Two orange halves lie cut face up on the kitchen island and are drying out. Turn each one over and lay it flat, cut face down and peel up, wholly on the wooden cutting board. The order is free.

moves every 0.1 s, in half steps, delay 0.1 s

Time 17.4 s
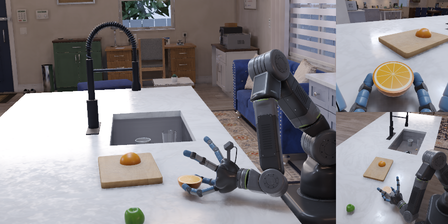C512 R518627627410497543528571565150t500384626i615500628m507554648r448499648e581554653

hold
R500486500
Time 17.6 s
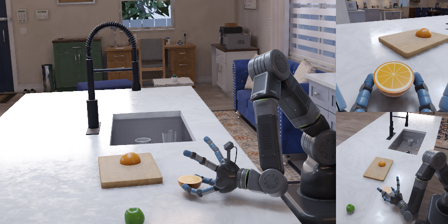C512 R518627627410497543528571565150t500384626i615500628m507554648r448500648e581554653

R499472502497502501500
R495462506487508500500
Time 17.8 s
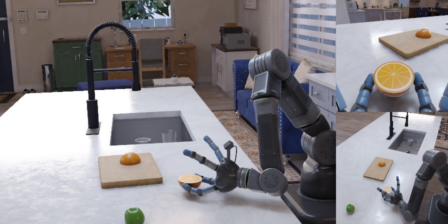C512 R518626627410497543528571565150t500384626i615500628m507554648r448500648e581554653

R490460511473516500500
R486464515464520500500
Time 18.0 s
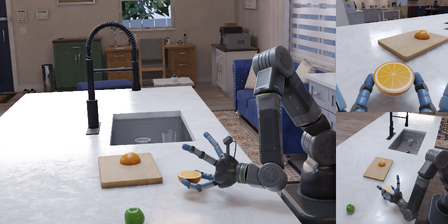C512 R517622628411499546530574560150t500384626i615500628m507554648r448500648e584552654

R482470518462522499500
R477476522462524499500
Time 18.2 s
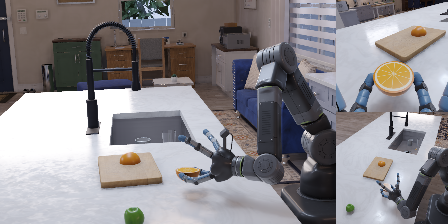C512 R516619629414505551534580549150t500384626i615500628m507554648r448500648e588549656

R475480523461524498500
R471482526460524500500
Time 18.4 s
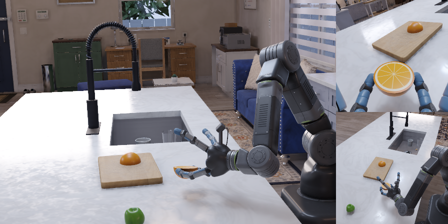C512 R514618631418512557538585537150t500384626i615500628m507554648r448500648e590548657

R469484525460522500500
R467488528460524500500
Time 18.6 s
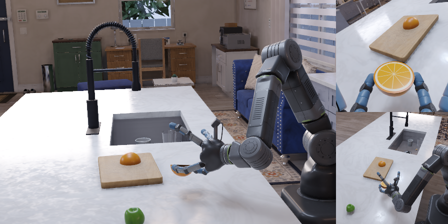C512 R512617633422518560540588526150t500384626i615500628m507554648r449500648e592547659

R466490527460524500500
R465492529461524498500
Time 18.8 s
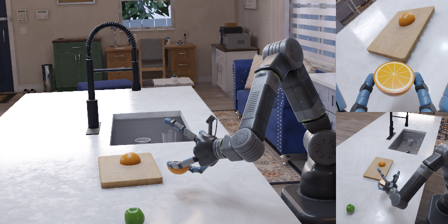C512 R510616636426525563541590512150t500384626i615500628m507554648r449500648e593546661

R462494530461522498500e499500524
R461496532460522500500
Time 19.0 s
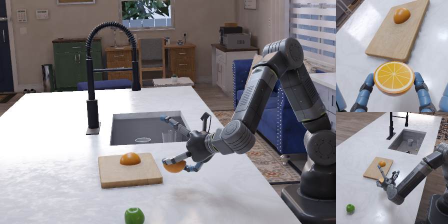C512 R506615639433536564542591493150t500384626i615500628m508554648r449500648e594546662

R459498533460522500500
R459500531460524500500
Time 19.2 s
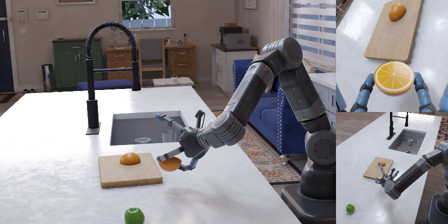C512 R502615642437544564541589479150t500384626i615500628m508554648r449500648e593546665

R460502529462522499500
R474502520473516500500
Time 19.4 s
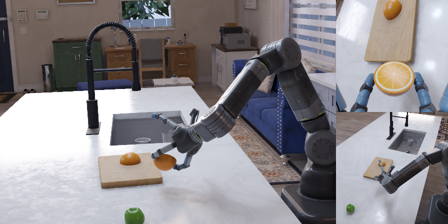C512 R500615644441550563540586468150t500384626i615500628m508554648r449500648e593546667

hold
R496500503
